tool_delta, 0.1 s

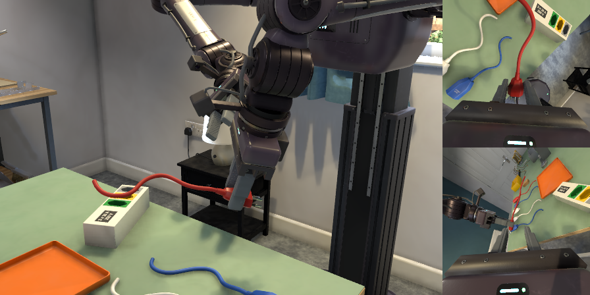R -1 230 776, -15 32 -93, -60 72 35, 35. L 23 285 616, -25 94 25, -8 -28 96, 34. Camera 405, 0 33 94, 100 -1 0

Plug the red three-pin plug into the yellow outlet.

R500499507 L511510499492507485466
